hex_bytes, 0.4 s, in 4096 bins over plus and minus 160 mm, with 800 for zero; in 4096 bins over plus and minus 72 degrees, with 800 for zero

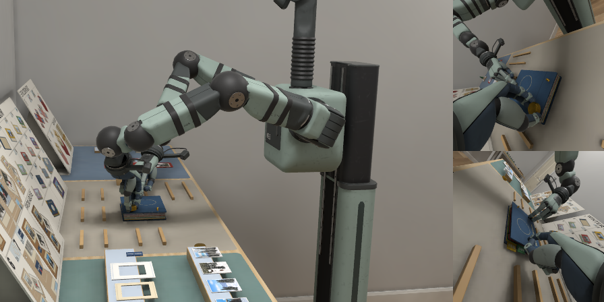R -209 453 1631, -7 97 -22, -29 -23 -93, 0, tips 28 66 79, 25 92 102, 5 34 54, -8 31 49. L -219 432 1457, -1 100 1, -20 0 -98, 17, tips 13 -25 104, 20 -55 106, 5 -55 105, -9 -36 47. Base. Camera 469, 1 19 98, 100 -3 0

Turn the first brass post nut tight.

8037F27FB800800800FFF8008008008008008008008008008008008008037FA7FB80980BBFDF648018968318137AC8167FE7AA82A800800800800800800
